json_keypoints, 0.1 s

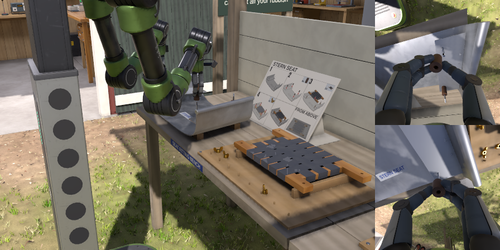R 445 150 961, 0 0 -100, -26 -96 0, 12, tips 0 -15 145, 12 15 147, -12 13 146. L 442 542 962, 0 -1 -100, 34 94 -1, 12, tips 0 15 144, 12 -15 146, -12 -15 146. Base. Camera -231 -1230 1401, 39 85 -36, 91 -42 -2
{"right": {"points": [445.3, 149.9, 1080.7, 449.2, 165.6, 960.7, 440.7, 134.6, 960.6], "thumb": [0.0, -15.4, 144.8], "index": [11.5, 14.8, 146.7], "middle": [-11.5, 13.0, 146.5]}, "left": {"points": [442.4, 543.5, 1082.0, 447.5, 557.0, 961.8, 436.7, 526.8, 962.3], "thumb": [0.0, 14.6, 144.4], "index": [11.5, -14.6, 146.3], "middle": [-11.5, -14.6, 146.2]}, "base": [0.0, 0.0, 0.000]}

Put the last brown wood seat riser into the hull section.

{"right": {"points": [445.0, 149.4, 1080.6, 447.3, 159.4, 960.6, 441.9, 139.7, 960.6], "thumb": [0.0, -1.4, 139.0], "index": [11.5, 1.8, 141.7], "middle": [-11.5, 1.1, 141.6]}, "left": {"points": [442.4, 559.5, 1081.9, 445.5, 568.7, 961.8, 439.4, 549.7, 961.9], "thumb": [0.0, 2.4, 139.3], "index": [11.5, -3.1, 141.6], "middle": [-11.5, -3.0, 141.5]}}
